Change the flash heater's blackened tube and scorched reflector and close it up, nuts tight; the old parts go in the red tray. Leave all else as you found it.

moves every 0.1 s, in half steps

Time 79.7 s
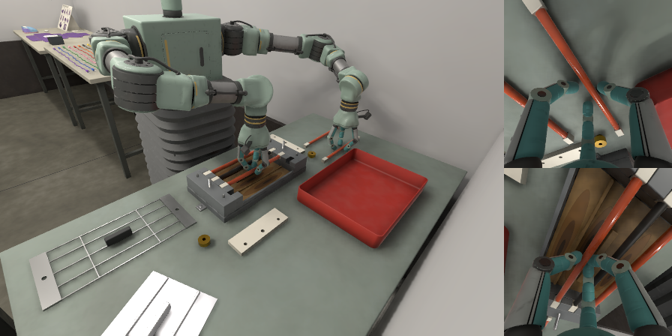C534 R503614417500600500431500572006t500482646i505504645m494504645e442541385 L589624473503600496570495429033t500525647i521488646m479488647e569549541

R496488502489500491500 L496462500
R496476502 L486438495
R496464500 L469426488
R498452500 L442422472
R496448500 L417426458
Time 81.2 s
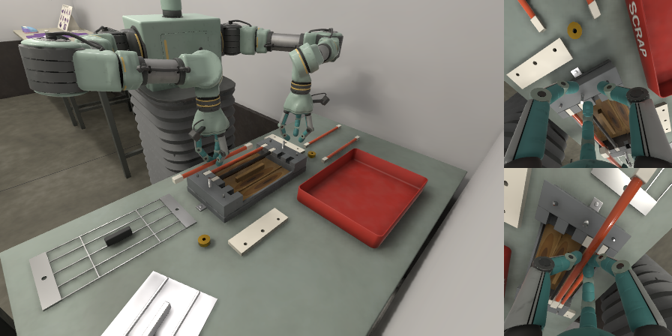C534 R473599404504600495431506572006t500482646i505504645m494504646e412530374 L536600444501600498570498428033t500525647i521488646m479488647e568541510

R376504451 L373498440
R376506453 L375502439
R376510453 L375506439502500502500
R378512453502500502500 L377510439
R378514453 L383518443
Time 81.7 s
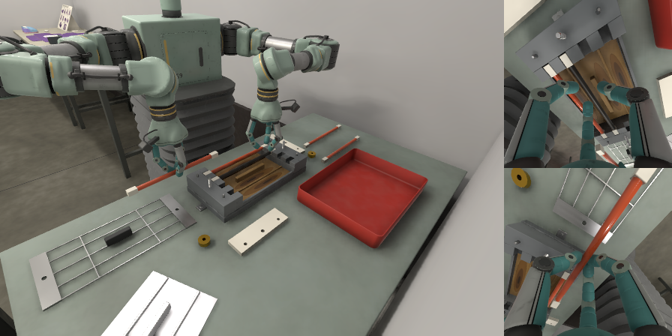C534 R448601393504600496430505571006t500482646i505504645m494504646e383531372 L510601431501600500570499428033t500525647i521488646m479488647e559543485

R378516453 L396526450
R380516453 L421532462
R380518455 L448532476
R382520455 L473522490
R382524457 L490512499
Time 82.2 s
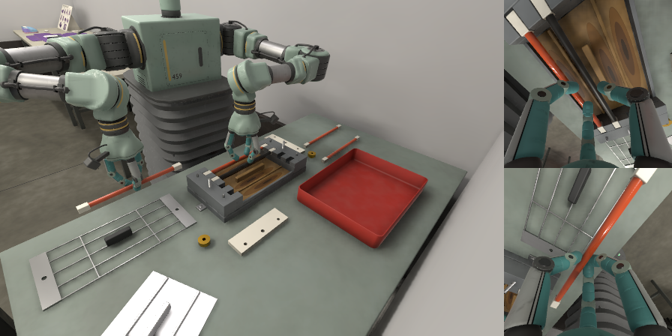C534 R423606383504600497430505571006t500482646i505504645m494504646e354536381 L496608424501600500570500428033t500525647i521488646m479488647e549548471

R384528455
R386530457
R392534458500500502500
R403536463
R417538468
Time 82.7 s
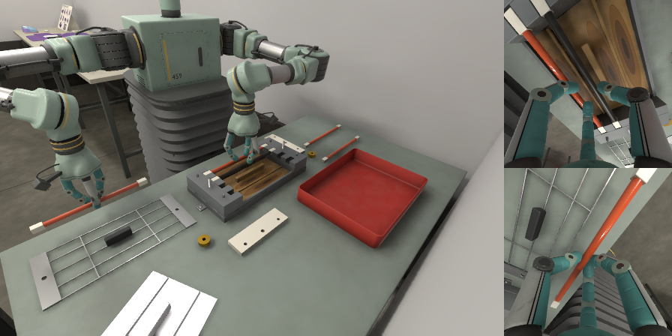C534 R400613374503600498430504571006t500482646i505504645m494504646e333541394 L496608424501600500570499428033t500525647i521488646m479488647e548549471

R432540475
R448540482
R463540489
R480534496
R490526499t500513494i486491491m514491491
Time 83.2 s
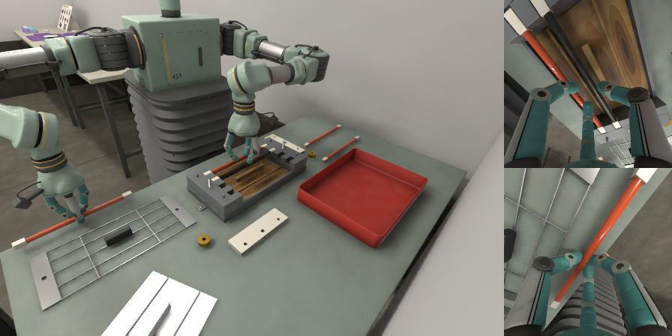C534 R391621370503600497430504571006t500482646i505504645m494504646e327544400 L496608424501600500570499428033t500525647i521488646m479488647e549549471

R498514502t500504498i495497497m505497497
R500506502t500499500i501500500m499500500
Rt500498500i502501500m498501500
Rt500497500i503501500m498501500
Rt500497500i503502500m497502500
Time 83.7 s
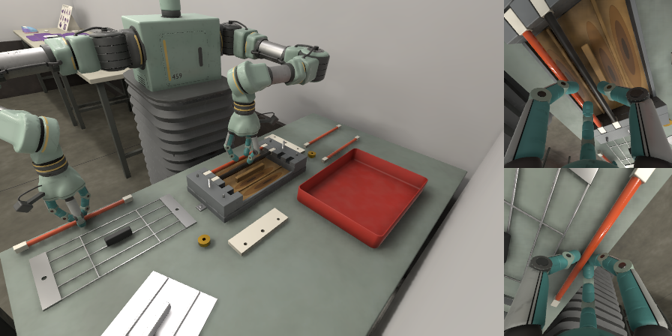C534 R391623370503600497430504571012t500478647i508506646m492505646e328544399 L496608424501600500570499428033t500525647i521488646m479488647e549549471

Rt500492499i513507500m487507500
Rt500495499
Rt500499500i510505501
Rt500503501
hold
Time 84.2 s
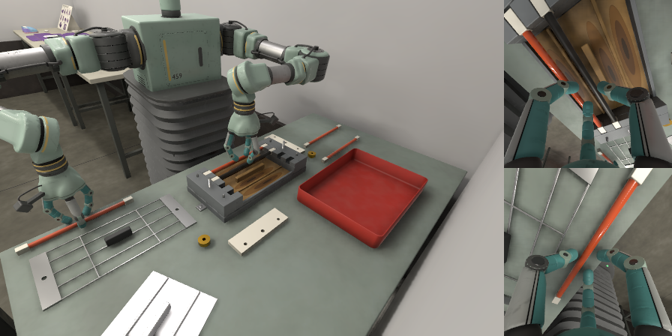C534 R391623370503600497430504571033t500474647i521512647m480512646e328544399 L496608424501600500570499428033t500525647i521488646m479488647e549549471

Rt500502500
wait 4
R502496504 L502498504
L504498504
hold
L502498504
hold
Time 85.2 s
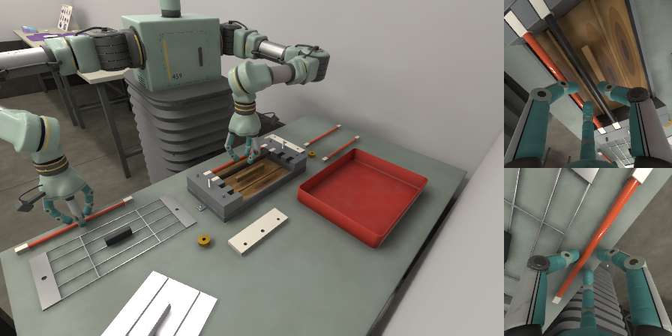C534 R391623370503600497430504571033t500476647i521512647m479512646e328544399 L497608424501600500570499428033t500525647i521488646m479488647e549549471

hold
L500512504500502502500
L500524504
L500532504
L500528504
hold
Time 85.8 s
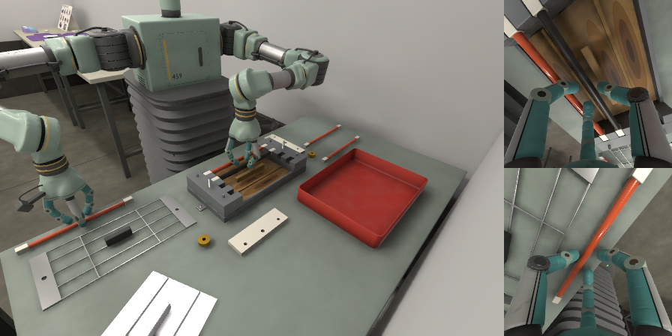C534 R391623370503600497430504571033t500476647i521512647m479512646e328544399 L497613424500600500569500428033t500525647i521488646m479488647e549552472

L500508502
L500500502
Lt500496500i497502500m504502500
Lt500495500i496503500m505503500
Lt500495500
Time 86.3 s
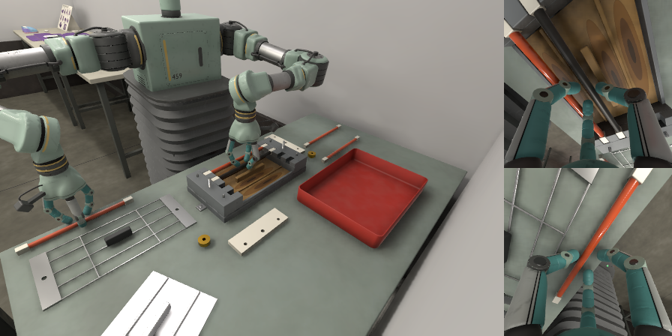C534 R391623370503600497430504571033t500476647i521512647m479512646e328544399 L496614424500600500569500428026t500521647i518489646m482490647e549553472

Lt500495500i496503500m505503500
Lt500499500i496502500m505503500
Lt500501500i496502500m505503500
Li496502500m505503500
Li496502500m505503500
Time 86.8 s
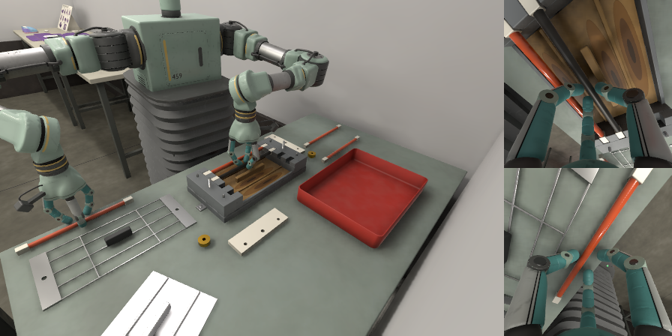C534 R391623370503600497430504571033t500476647i521512647m479512646e328544399 L497613424500600500569500428016t500521647i513493647m489494647e549552472

Li496503500m505503500
Li496503500m505503499
Li496503500m501501499
Li495503500
Li495503500
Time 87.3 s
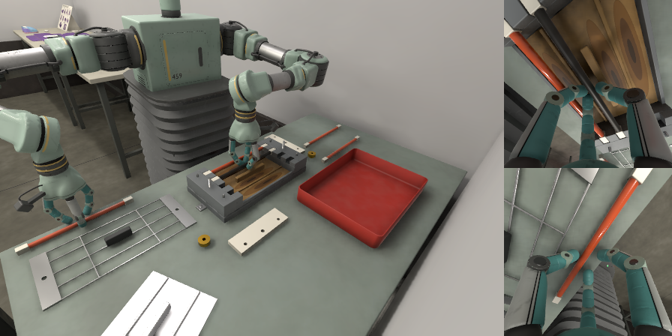C534 R391623370503600497430504571033t500476647i521512647m479512646e328544399 L496614424500600500569500428011t500522647i508496647m492495647e549552472

Lt500496498i496502497m504503498
Lt500489495i489506492m512507493
Lt500484493i483510487m519511488
Lt500483492i481511486m520511486
hold
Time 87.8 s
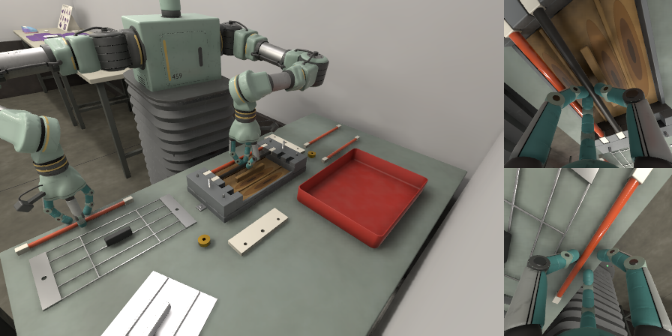C534 R391623370503600497430504571033t500476647i521512647m479512646e328544399 L497614424500600500569500428006t500519646i506496646m495496646e549553472

hold
R500480502 L500494504496500494500
R500462502 L498488504489500491500
R502448502502500504500 L498476504
R502448504506500506500 L498466504494500494500
R502462504 L500454504
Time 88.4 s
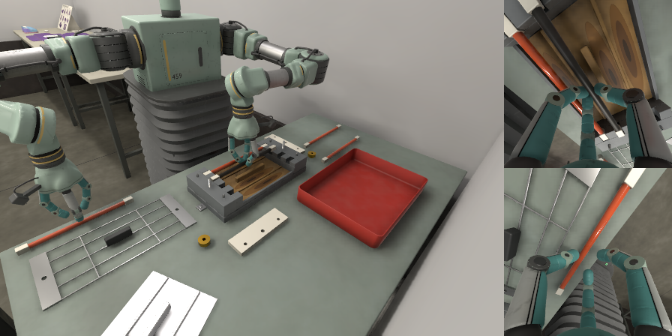C534 R391617370501600498430502571033t500476647i521512647m479512646e328543400 L496611424504600495569494428006t500519646i506496646m495496646e549550471

L502448502
L512446501
L526446498
L552456498
L576464494
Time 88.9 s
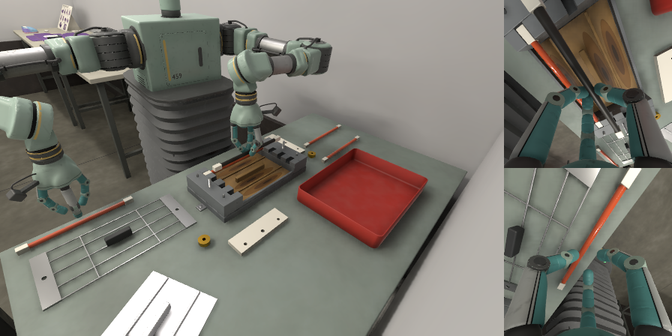C534 R391615370500600500430500572033t500476647i521512647m479512646e328543399 L500601424504600495569494428006t500519646i506496646m495496646e551543473

L600480492
R500496502 L616490489500500502500
L623502487
L625508486
L625516486502500500500
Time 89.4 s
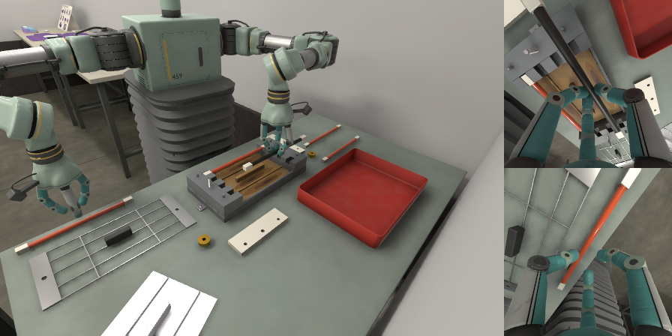C534 R391615370500600500430500571033t500476647i521512647m479512646e328543399 L523599421503600496569495428006t500519646i506496646m495496646e558540484

L625518488
L625522488
L625524488
L623526488
L619526489500498500500
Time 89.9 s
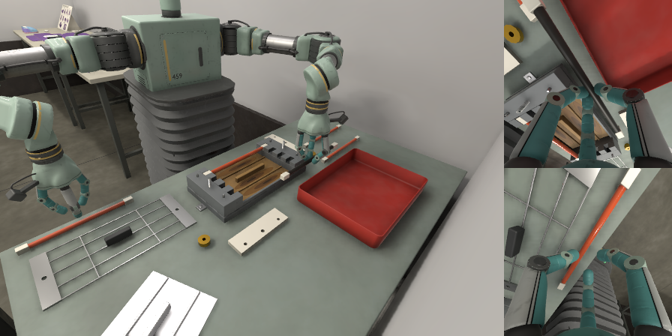C534 R391615370500600500430500571033t500476647i521512647m479512646e328543399 L549604418503600497569496428006t500519646i506496646m495496646e561541489

L610526490
L598524490
L578520492
L558514496
L534506499
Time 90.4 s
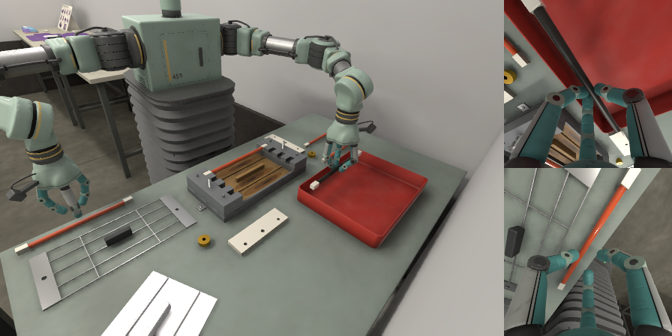C534 R391615370500600500430500571033t500476647i521512647m479512646e328543399 L568610416502600497570496428006t500519646i506496646m495496646e560544488

hold
L504498502
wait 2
L500498504
L500504504498500500500
L502516504496500500500
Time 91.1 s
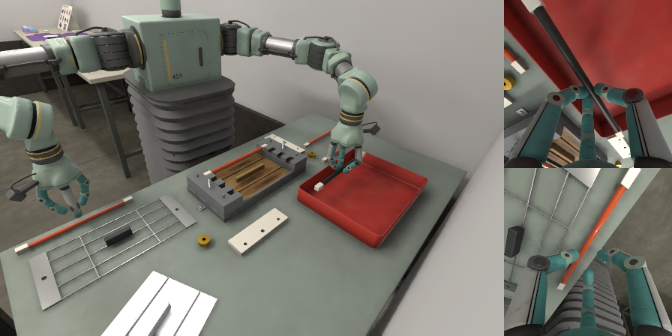C534 R391615370500600500430500571033t500476647i521512647m479512646e328543399 L570610416503600497570496428006t500519646i506496646m495496646e560544488

L502532504
L502544504
L502548502
L500546502498500500500
L500538502
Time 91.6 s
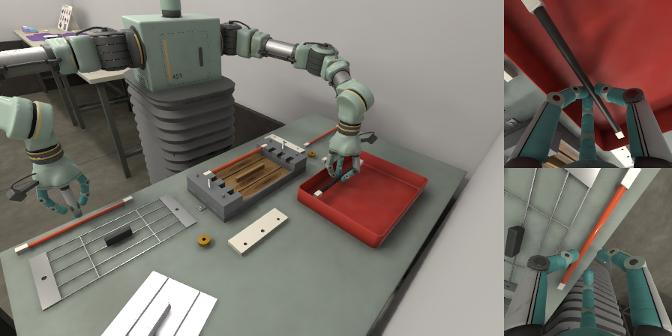C534 R391615370500600500430500571033t500476647i521512647m479512646e328543399 L571619416503600496570495428006t500519646i506496646m495496646e560549488

L500530504
L500520504t500492497i490506494m510506494
Lt500501500i499500500m501500500
Lt500501500i501499500m499499500
Lt500502500i502499500m498499500
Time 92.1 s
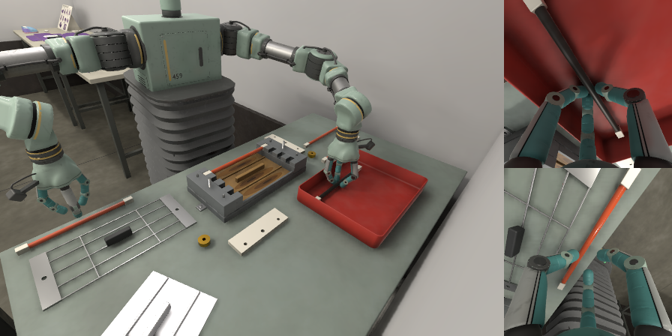C534 R391615370500600500430500571033t500476647i521512647m479512646e328543399 L571623416503600495570494428009t500521647i507496647m494495646e560552488

Lt500503499i503498499m497498499
Lt500508500i510494500m490494500
Lt500507500i512493500m487493500
Lt500502501i511494501
Lt500497500m493497501
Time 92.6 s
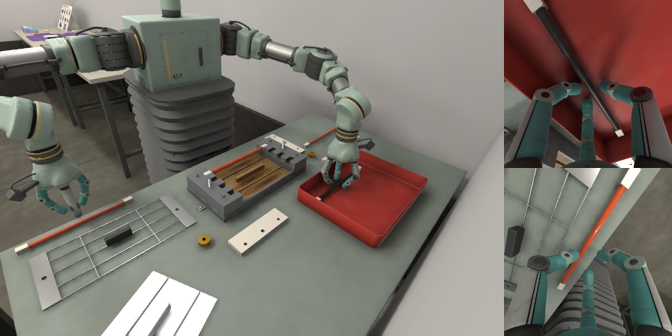C534 R391615370500600500430500571033t500476647i521512647m479512646e328543399 L571623416503600495570494428031t500528647i518489646m482489646e560552488

Lt500496500
hold
Li502499500
Li502499500
Li502499500
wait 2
L500482502i502500501
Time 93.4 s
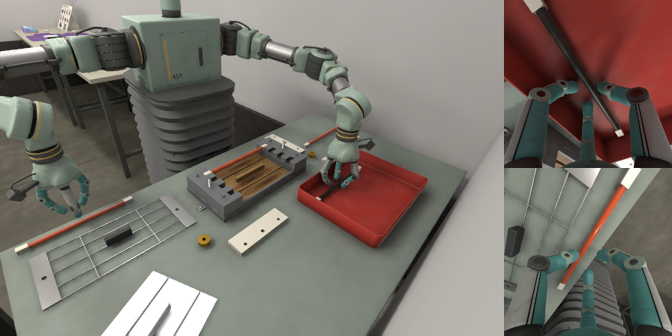C534 R391615370500600500430500571033t500476647i521512647m479512646e328543399 L571623416503600495570494428033t500525647i521487646m479488647e560552488

L498462502
L490438505i500500501
L477426508i499500500
L449422514
L419428518502500500500
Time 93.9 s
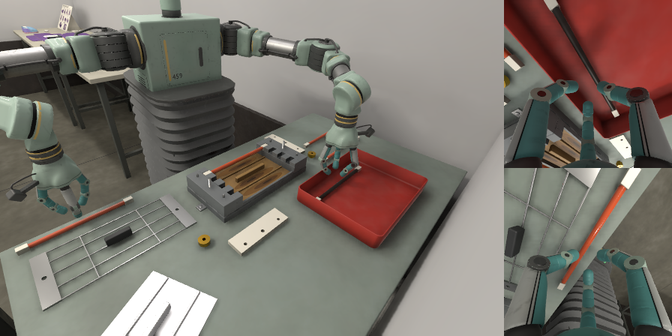C534 R391615370500600500430500571033t500476647i521512647m479512646e328543399 L566611417503600495570494428034t500525647i522487647m479488647e561546490

L394444524502500502500
L378460525504500502500
L372474528
L368484528504500502500
L366492528e488510475
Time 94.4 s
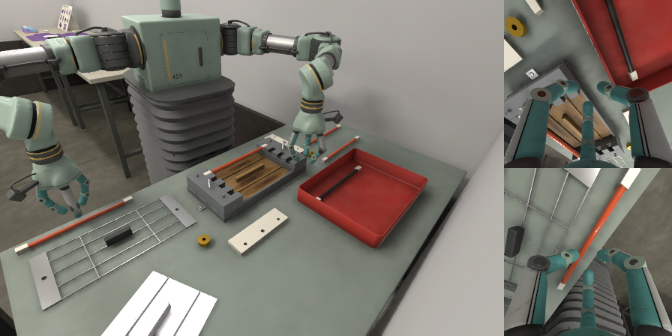C534 R391615370500600500430500571033t500476647i521512647m479512646e328543399 L540604421503600497570496428034t500525647i522487647m479488647e562541490

L366496528502500504500e484516469
L366502528502500504500e479520461
L366502528502500504500e475520456
L366506528
L368508528502500502500
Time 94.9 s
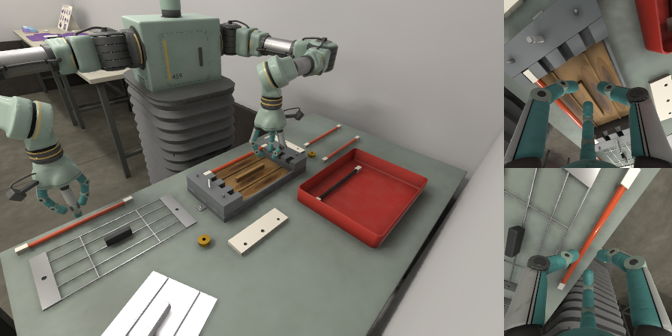C534 R391614370500600500430500571033t500476647i521512647m479512646e328543399 L512605426501600498570498428034t500525647i522487647m479488647e557544483

L374514528504500502500
L384514525
L405510521
L429508517500500502500
L459502511
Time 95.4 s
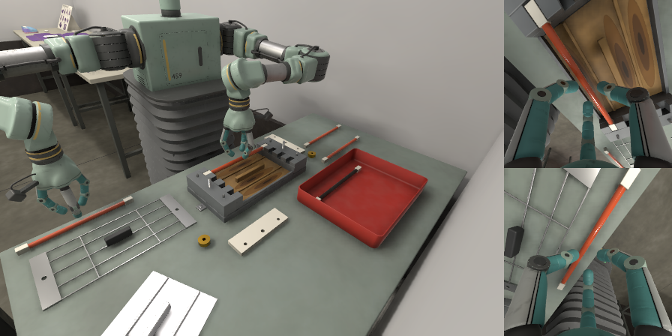C534 R391615370500600500430500571033t500476647i521512647m479512646e328543399 L491608430501600500570499428034t500525647i522487647m479488647e549549471

hold
hold
hold
L502512504
L502524506500502502500
L502532506
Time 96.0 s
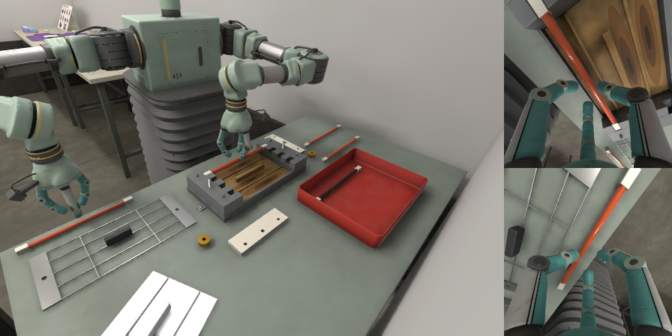C534 R391615370500600500430500571033t500476647i521512647m479512646e328542399 L490609431500600500570500428034t500525647i522487647m479488647e548551470

L502528506
L500518504500500500500
hold
L500500502
Lt500496500i495503500m504502500
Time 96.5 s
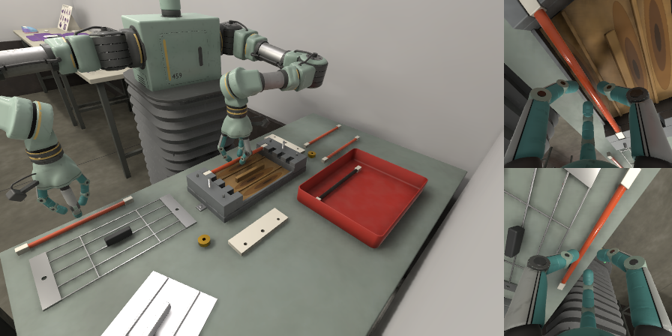C534 R391615370500600500430500571033t500476647i521512647m479512646e328543399 L490614431500600500569501428034t500525647i522487647m479488647e548553471

Lt500495500
Lt500495500i495503500m505503500
Lt500495500i494503499m505503500
Lt500495500i495503500m505503500
Lt500500499i495503500m505503500
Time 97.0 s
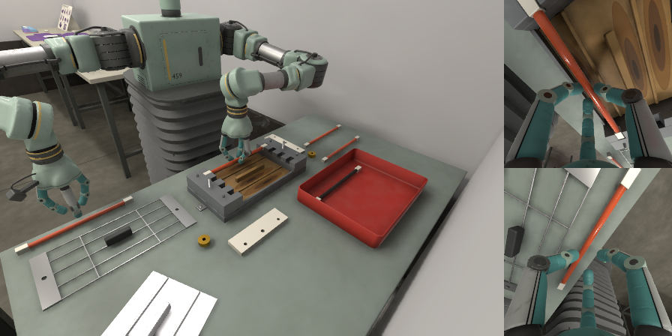C534 R391615370500600500430500571033t500476647i521512647m479512646e328543399 L490614431500600500569500428019t500518647i514492647m485492647e548553471

Lt500501500i495503500m505503500
Li495503500m505503500
Li494503499m500500499
Li494503499
Lt500499499i494504499
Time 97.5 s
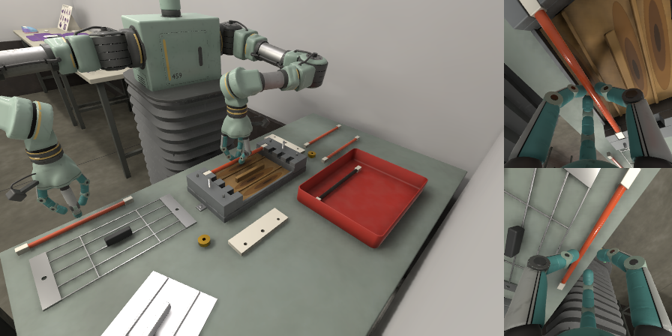C534 R391615370500600500430500571033t500476647i521512647m479512646e328543399 L490613431500600500569500428013t500520647i508494647m489493646e548553471

Lt500495498i496503497m505503498
Lt500489495i489507492m513508494
Lt500483492i483511486m519511488
Lt500483492i482512486m518511488
Lt500483492
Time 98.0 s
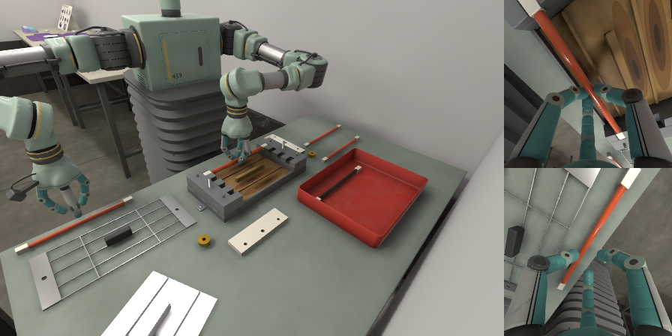C534 R391615370500600500430500571033t500476647i521512647m479512646e328543399 L490614431500600500569500428006t500518646i505496645m493496645e548553471

hold
hold
R500482504 L500494504494500494500
R500466502 L498490504489500491500
R500442502 L498480504
